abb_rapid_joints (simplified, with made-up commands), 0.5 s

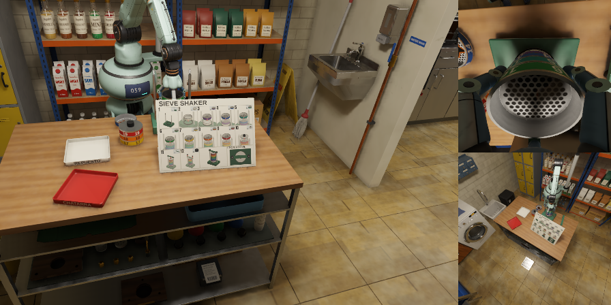R joints -5 28 112 -1 35 -35, 451 43 134, -1 0 -100, 75 66 0, 99, tips 0 -58 146, 50 29 147, -50 28 146. Torso joints 309. Base. Camera 1791 -581 879, -66 49 -57, 55 83 8
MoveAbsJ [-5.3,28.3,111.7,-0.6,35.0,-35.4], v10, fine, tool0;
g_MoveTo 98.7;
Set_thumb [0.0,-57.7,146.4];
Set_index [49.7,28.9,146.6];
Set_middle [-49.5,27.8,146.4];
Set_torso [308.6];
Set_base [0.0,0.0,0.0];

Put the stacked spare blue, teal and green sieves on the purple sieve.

MoveAbsJ [-5.3,28.4,111.7,-0.6,34.9,-35.4], v10, fine, tool0;
g_MoveTo 126.4;
Set_thumb [0.0,-71.1,146.5];
Set_index [60.8,35.8,146.6];
Set_middle [-61.3,35.4,146.5];
Set_base [-0.1,0.0,0.0];
